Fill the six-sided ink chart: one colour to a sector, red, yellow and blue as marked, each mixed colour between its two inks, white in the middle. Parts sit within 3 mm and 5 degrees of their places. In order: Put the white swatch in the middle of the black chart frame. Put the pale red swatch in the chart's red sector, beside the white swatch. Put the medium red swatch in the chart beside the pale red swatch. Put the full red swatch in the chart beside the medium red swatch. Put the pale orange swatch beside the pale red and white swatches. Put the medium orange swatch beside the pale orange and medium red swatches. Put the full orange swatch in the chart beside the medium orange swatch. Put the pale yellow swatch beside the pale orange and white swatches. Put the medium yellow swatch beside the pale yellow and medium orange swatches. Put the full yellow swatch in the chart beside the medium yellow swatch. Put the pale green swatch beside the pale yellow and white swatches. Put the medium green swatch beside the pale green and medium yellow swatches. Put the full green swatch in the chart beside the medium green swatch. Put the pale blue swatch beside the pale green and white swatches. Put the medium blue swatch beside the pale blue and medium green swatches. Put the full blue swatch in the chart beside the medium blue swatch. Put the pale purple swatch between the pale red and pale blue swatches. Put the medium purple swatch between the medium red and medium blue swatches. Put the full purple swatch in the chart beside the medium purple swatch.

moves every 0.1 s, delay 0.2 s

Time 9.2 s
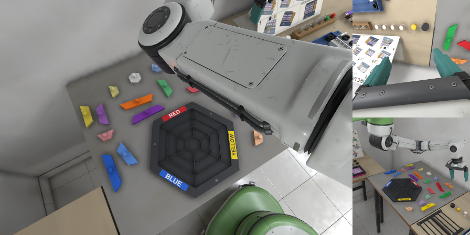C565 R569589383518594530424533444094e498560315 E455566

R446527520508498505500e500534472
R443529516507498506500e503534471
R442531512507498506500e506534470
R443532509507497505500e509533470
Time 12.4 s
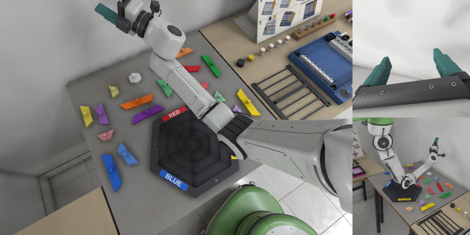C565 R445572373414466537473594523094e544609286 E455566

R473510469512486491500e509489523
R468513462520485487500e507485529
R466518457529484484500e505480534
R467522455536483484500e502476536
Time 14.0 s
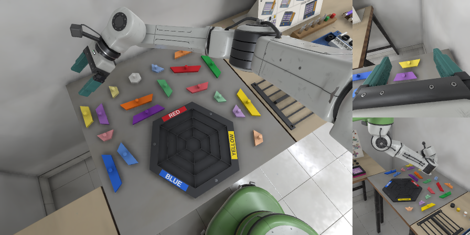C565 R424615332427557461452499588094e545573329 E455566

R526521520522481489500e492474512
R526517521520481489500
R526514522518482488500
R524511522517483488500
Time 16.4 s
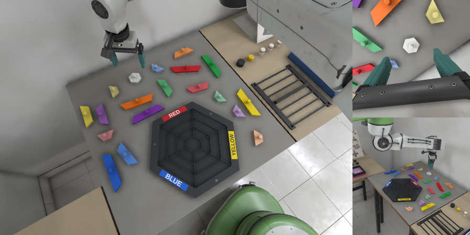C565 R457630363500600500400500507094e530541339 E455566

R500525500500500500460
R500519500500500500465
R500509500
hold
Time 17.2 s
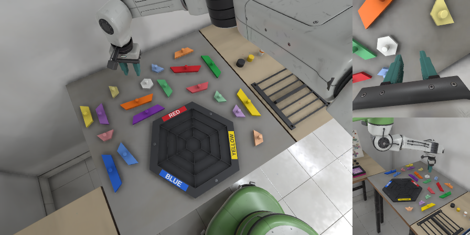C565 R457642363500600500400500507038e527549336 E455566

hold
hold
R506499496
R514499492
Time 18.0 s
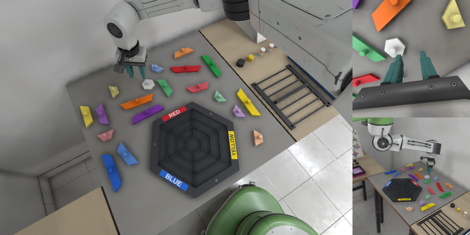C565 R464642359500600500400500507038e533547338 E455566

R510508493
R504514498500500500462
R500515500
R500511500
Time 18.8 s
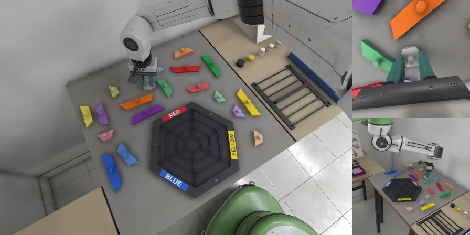C565 R471649355500600500400500506027e542550339 E455566

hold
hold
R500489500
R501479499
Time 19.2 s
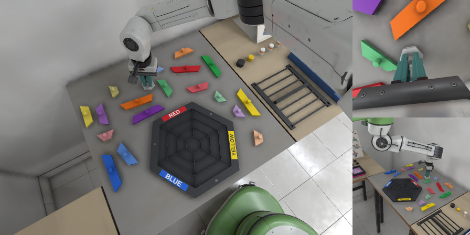C565 R471649355500600500400500506012e542550339 E455566

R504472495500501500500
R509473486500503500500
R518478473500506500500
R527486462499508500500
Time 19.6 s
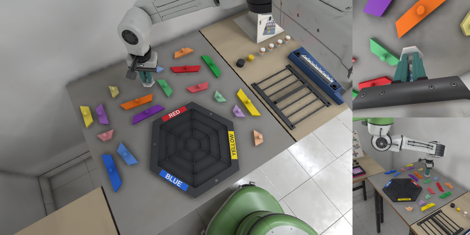C565 R472640353500600501400500507012e545545341 E455566

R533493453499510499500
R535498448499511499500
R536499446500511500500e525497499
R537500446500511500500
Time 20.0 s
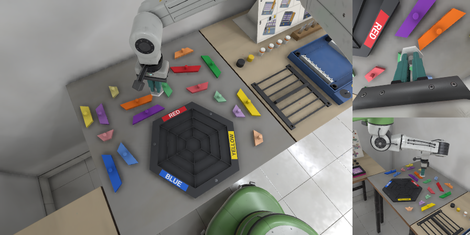C565 R484635337500600501402500520012e555538343 E455566

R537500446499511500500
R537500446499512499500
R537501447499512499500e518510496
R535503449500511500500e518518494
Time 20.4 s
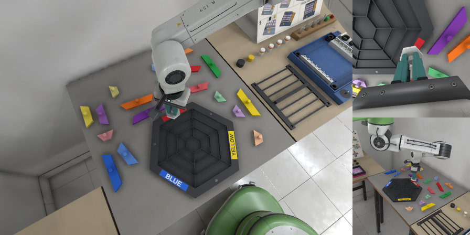C565 R499635314499600500406499535012e566537342 E455566

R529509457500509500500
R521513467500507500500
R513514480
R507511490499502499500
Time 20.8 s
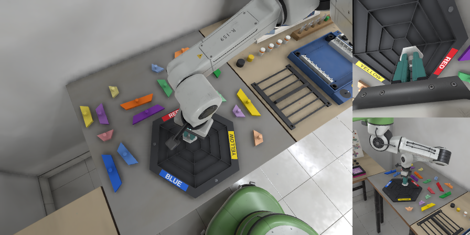C565 R513637294500600500413499548012e573543340 E455566

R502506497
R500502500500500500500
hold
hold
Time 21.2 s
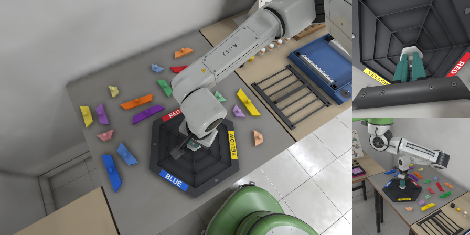C565 R516641290500600500414500551012e574549339 E455566

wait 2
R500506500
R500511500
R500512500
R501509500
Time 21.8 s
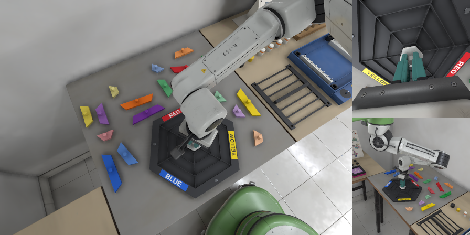C565 R516642291500600500414500551012e574549338 E455566

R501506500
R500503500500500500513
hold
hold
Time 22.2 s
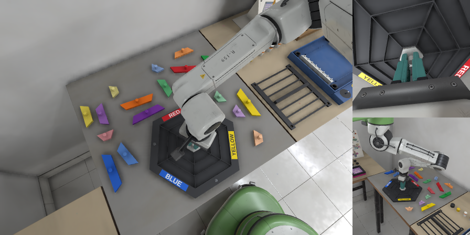C565 R516646291500600500414500551012e574551338 E455566

hold
hold
hold
hold
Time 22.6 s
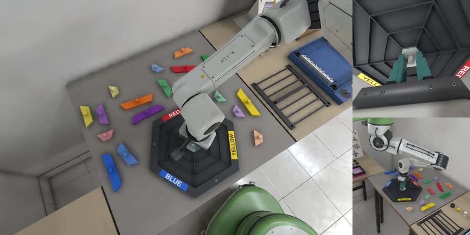C565 R516647291500600500414500551025e573551338 E455566

hold
R500493500
R499487500500501500500
R494482500500505500500
R486482501500511500513e498502500
R472486503500522500500
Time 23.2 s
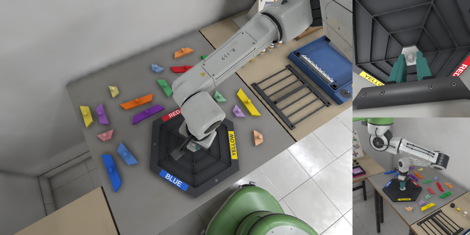C565 R515644291500600500414500551025e573550338 E455566

R460491504500532500500
R451496505500539500500
R447499505500543500500
R445500505500544500500e465535487
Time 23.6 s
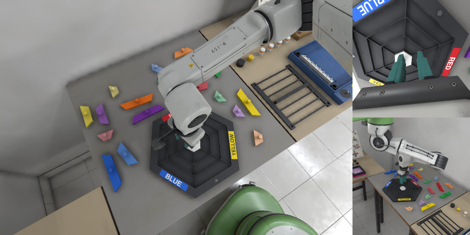C565 R505638292500600500433500574032e569555337 E455566

R445500506501544500500
R445500506501545500500
R445500506501545501500
R445500506501544501500
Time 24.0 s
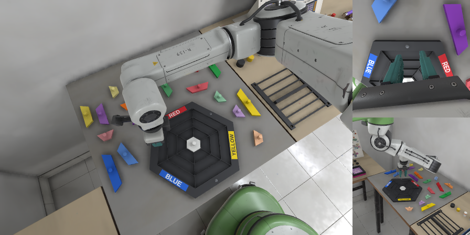C565 R482638294501600499490501600038e554568333 E455566

R444500506501544501500
R445500506501544501500
R447502506501543501500
R455505505501536501500
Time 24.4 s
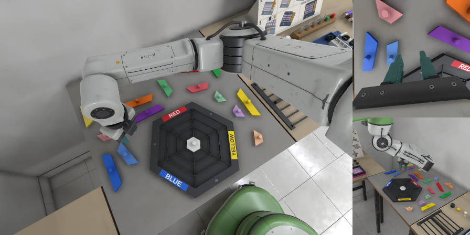C565 R459638296501600500553500585038e536575326 E455566

R465508504501527501500
R479508503501516501500
R490506502500508501500
R497503501
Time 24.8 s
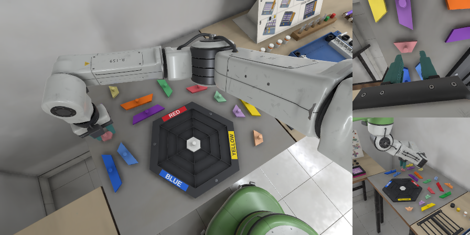C565 R439641298501600500590500544038e518577318 E455566

R499501501
hold
hold
R500508500
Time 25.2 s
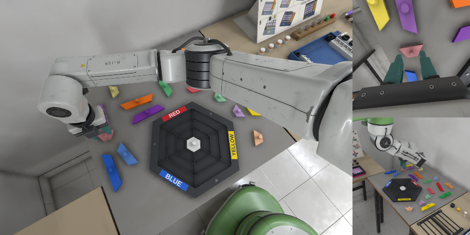C565 R437642299500600499592500540038e518577317 E455566

R501516501501500500462
R501517500
R500512500
R500506500
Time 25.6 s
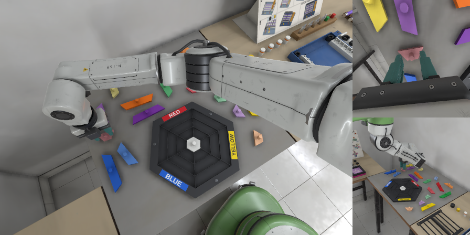C565 R437647299500600500592500540038e518579316 E455566

hold
hold
hold
hold
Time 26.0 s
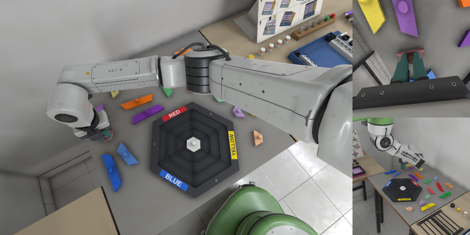C565 R437649299500600500592500540012e518580316 E455566

hold
R500489500e500500501
R501479500
R507473500500499500500
R516472500
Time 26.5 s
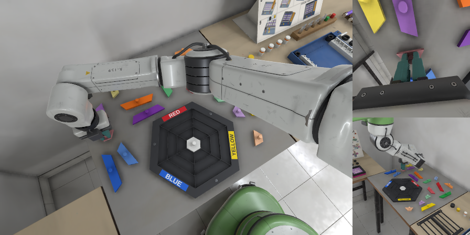C565 R437647299500600500592500540012e518579316 E455566

R530478500
R544486501500498499500
R554493501
R559497500499498499500
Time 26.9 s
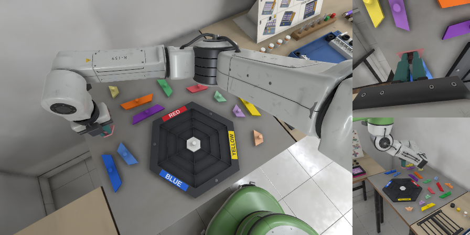C565 R447636299499600501591500541012e529578322 E455566

R561500500499497499500
R561501501500497499500
R561501501500498499500e561503497
R561500501499498499500e562500494
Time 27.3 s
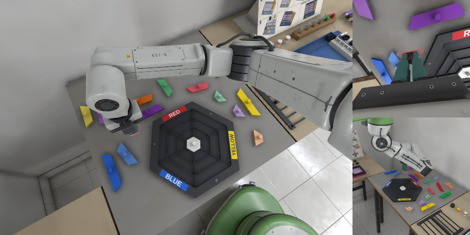C565 R468634299499600500590500544012e547581324 E455566

R561501500499497499500
R559504500
R550509500500498500500
R538513500
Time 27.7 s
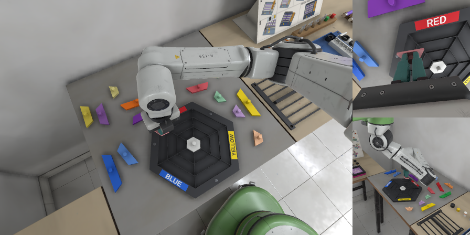C565 R493635300500600500588500547012e573581322 E455566

R523514501500499499500
R510511501
R503507500
hold
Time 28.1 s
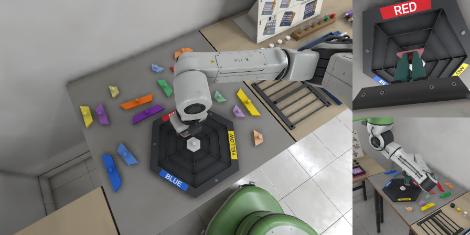C565 R510640300500600500587500549012e591578318 E455566

hold
hold
hold
R500505500
R500511500
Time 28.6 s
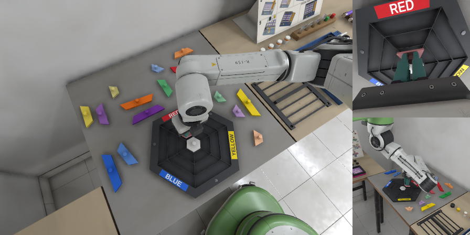C565 R511641300500600500587500549012e591578318 E455566

R500512500
R500509500
R500505500
R500503500500500500513
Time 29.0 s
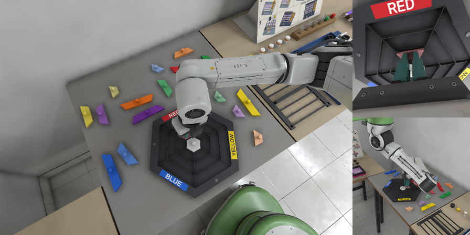C565 R510645300500600500587500549012e591579317 E455566

hold
hold
hold
hold
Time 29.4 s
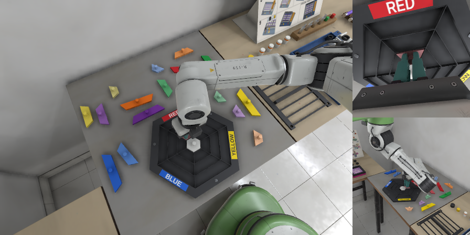C565 R510647300500600500587500549012e591579317 E455566

hold
hold
hold
R500493500e502501499
R501487502
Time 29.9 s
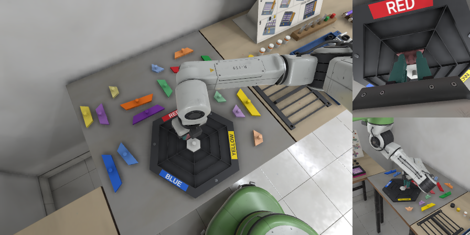C565 R510647300500600500587500549025e591579317 E455566

R502483507
R504482516500502500513
R508485532500504500500
R512491547500505500500
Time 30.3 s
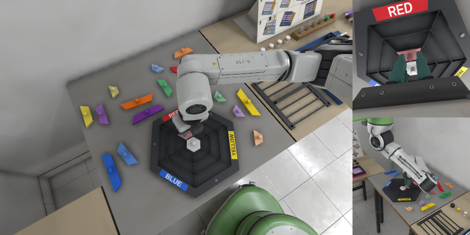C565 R511641302500600500587500549025e592578318 E455566

R515496557500506500500e517485501
R516498562500507500500e514487500
R516500564500507500500e509488502
R516502562500507500500e504489504
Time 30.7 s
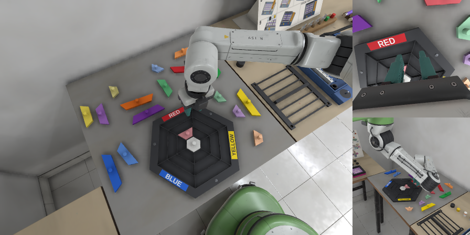C565 R516638322500600500591500542038e598571319 E455566

R514506552500506501500e501494503
R510508540501504501500e498498503
R506508523501502500500e497501502
R502506510
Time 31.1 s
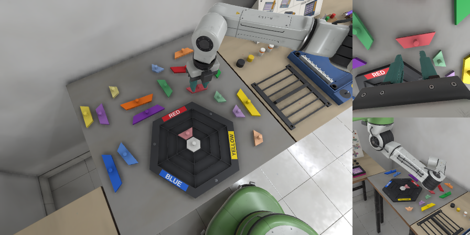C565 R522640346500600499594500533038e600567320 E455566

R501503503
hold
hold
hold
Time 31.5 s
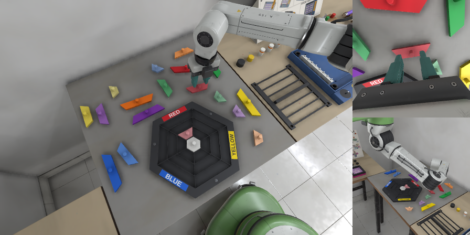C565 R523641351500600500595500532038e599567321 E455566

R500509500
R500517499500500500462
R500517499
R500512499
R500506500
